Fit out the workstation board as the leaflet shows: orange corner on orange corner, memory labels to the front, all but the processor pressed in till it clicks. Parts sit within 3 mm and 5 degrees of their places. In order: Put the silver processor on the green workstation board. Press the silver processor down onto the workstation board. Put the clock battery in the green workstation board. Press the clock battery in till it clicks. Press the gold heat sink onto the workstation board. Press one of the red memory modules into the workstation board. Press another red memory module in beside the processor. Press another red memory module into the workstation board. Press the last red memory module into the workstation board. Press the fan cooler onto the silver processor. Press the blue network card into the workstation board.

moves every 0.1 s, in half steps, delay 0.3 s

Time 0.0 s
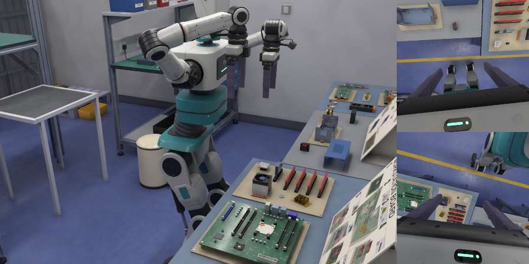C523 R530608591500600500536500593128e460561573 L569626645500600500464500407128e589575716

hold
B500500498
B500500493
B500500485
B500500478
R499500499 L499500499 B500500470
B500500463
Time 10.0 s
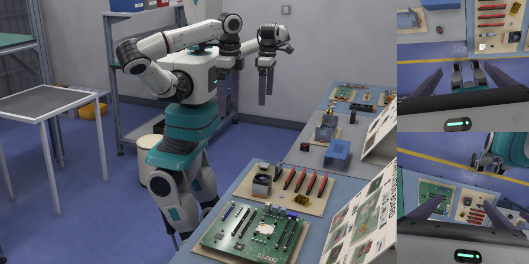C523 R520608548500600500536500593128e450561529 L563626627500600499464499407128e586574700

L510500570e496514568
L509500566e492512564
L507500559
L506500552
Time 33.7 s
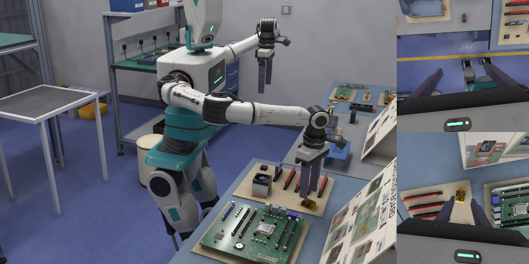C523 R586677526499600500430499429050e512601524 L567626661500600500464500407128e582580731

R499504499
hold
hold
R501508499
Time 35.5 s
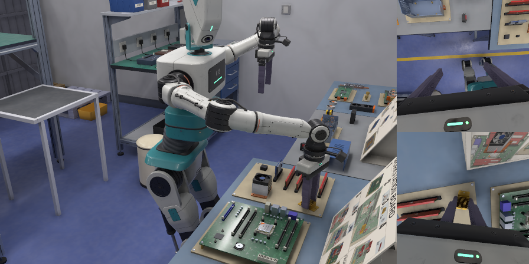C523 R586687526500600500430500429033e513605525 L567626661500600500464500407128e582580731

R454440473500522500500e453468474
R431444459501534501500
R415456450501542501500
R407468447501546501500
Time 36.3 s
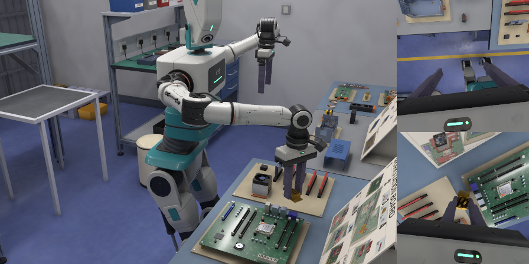C523 R567671515500600500410500456033e492597516 L567626661500600500464500407128e582580731

R405496446500546500500
R404500445500546503500
R405502443500546503500
R405508443499546501500
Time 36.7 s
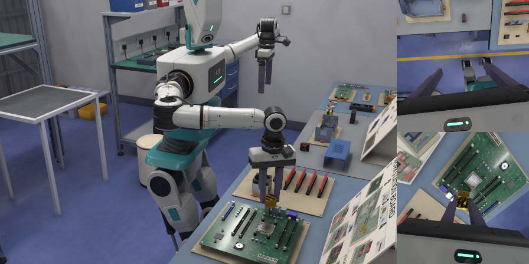C523 R544668501500600500400500494033e467600512 L567626661500600500464500407128e582580731

R405514446500546500500
R414520451500538500500
R428526457499526501500
R454530473500514503500
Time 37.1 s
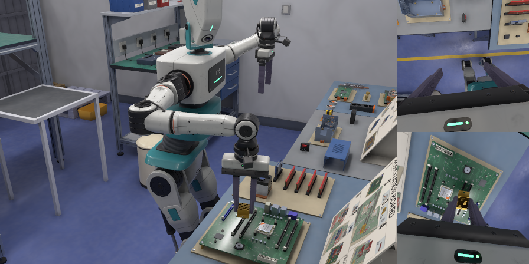C523 R523669489500600500404500529033e450604515 L567626661500600500464500407128e582580731

R478530488
R493524496
R499520499
R500512500499500499500
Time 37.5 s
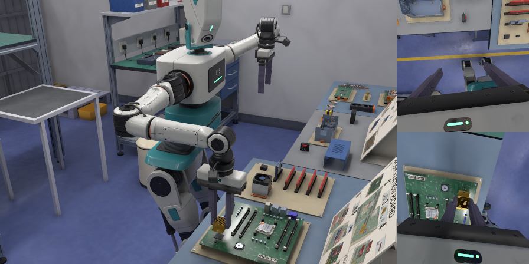C523 R510674482500600501411499545033e444605517 L567626661500600500464500407128e582580731

hold
hold
hold
R501502501
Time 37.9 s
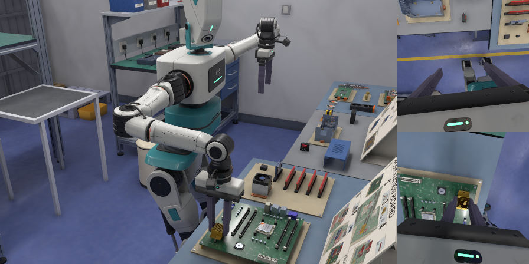C523 R509678481499600500411499545033e444606517 L567626661500600500464500407128e582580731

R501504501
R500512500
R500520500
R500522500
R500520500
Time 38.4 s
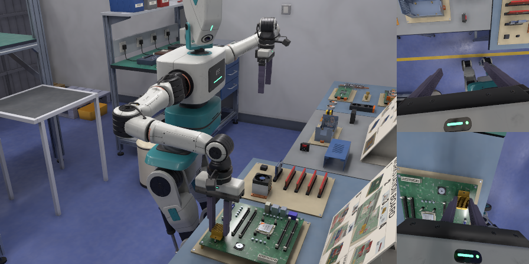C523 R509679481500600500411500545033e444606517 L567626661500600500464500407128e582580731

R500526500
R500530500
R500530500
hold
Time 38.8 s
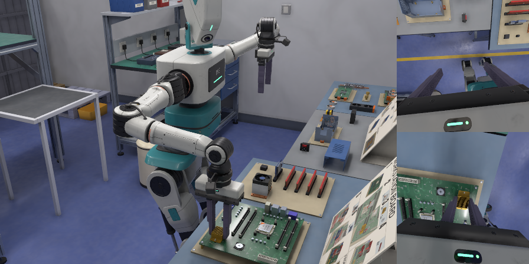C523 R509681481500600499411500545033e444606517 L567626661500600500464500407128e582580731

hold
R500514500
R500500500501500501511
R500498500
R500496500500500500500
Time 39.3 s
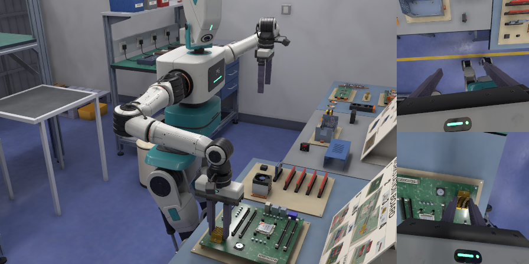C523 R509682481500600499411500545033e444606517 L567626661500600500464500407128e582580731

hold
R500498500
R500488500
R501472501
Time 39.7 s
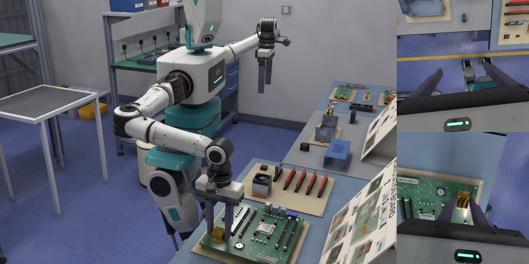C523 R509681481499600499411500545044e444606517 L567626661500600500464500407128e582580731

R506446505
R516426512500500500476
R535426530
R555438549
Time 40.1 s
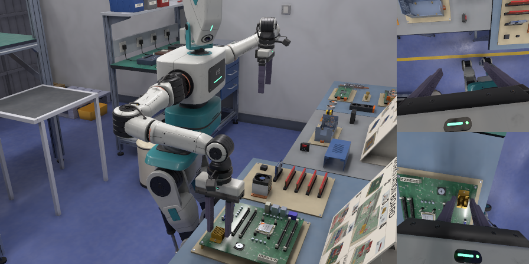C523 R509677482499600500411500545044e444605517 L567626661500600500464500407128e582580731

R570458560
R577474567
R580486570e559478490
R580492570e565476490
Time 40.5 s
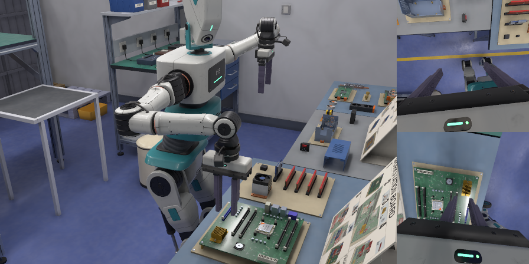C523 R516663488500600499411500545025e447604516 L567626661500600500464500407128e582580731

R581496568e568476492
R581504571e571482495
R581506571e575482499
R580508570e576484504
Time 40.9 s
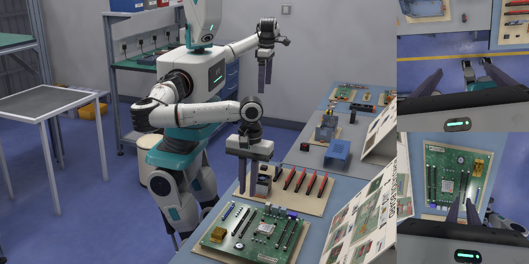C523 R533659503499600499411500545020e460600513 L567626661500600500464500407128e582580731

R581510568e582484509
R580514570
R580514570
R581514568
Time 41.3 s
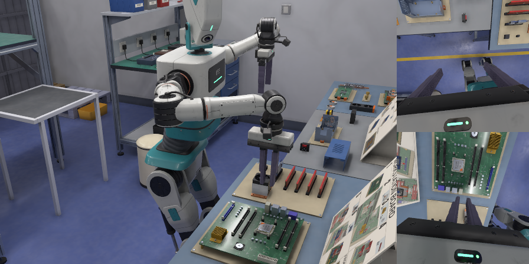C523 R553660520499600499411499545020e482595514 L567626661500600500464500407128e582580731

R580516570
R580518570501500499500
R581522568
R580524567
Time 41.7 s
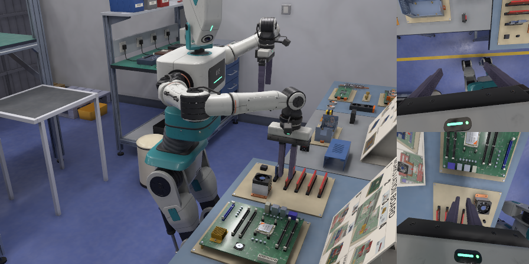C523 R571663535499600499411499545020e501594519 L567626661500600500464500407128e582580731

R575526566
R570528560
R552528544
R530528526
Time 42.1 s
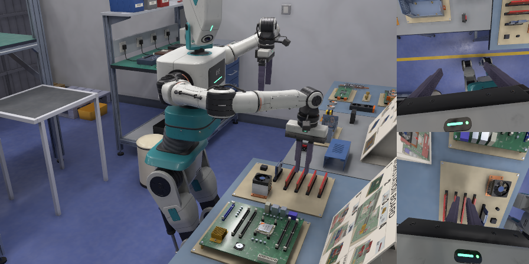C523 R588668550499600500411499545020e519596530 L567626661500600500464500407128e582580731

R513524510
R504520501
R500512500
hold
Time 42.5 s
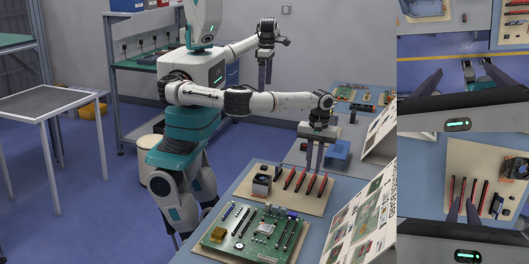C523 R598674559499600500411499545020e527599537 L567626661500600500464500407128e582580731

hold
hold
R500508497
R500520497
